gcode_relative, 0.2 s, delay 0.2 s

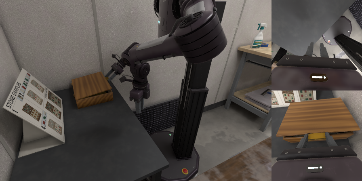R 460 -198 904, 74 24 -63, 31 -95 0, 60. L 282 250 940, 0 0 -100, -58 -81 0, 22. Base. Camera 362 844 1393, -9 -86 -50, -99 11 -1

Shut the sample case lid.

T1 G91 G1 X-0.4 Y-0.2 Z-5.5 A0.0 B0.0 C0.0 S55.3
